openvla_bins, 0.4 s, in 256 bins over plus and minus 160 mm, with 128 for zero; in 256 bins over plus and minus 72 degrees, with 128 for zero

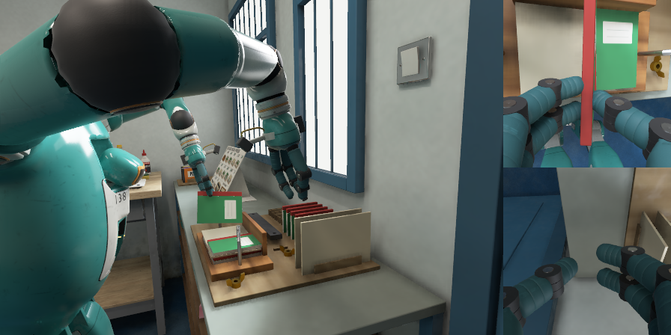R 87 43 540, 30 93 20, -31 -11 95, 15, tips 0 -17 145, 12 16 146, -12 16 146. L -130 75 867, 36 93 -8, 22 -17 -96, 3, tips 0 10 144, 12 -10 146, -12 -9 146. Base. Camera 392, -4 -99 -15

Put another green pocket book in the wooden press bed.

128 128 128 128 128 128 32 128 128 128 128 128 128 128 128 128 129 153 132 128 128 128 0 128 128 128 128 128 128 128 128 128 128 128 128
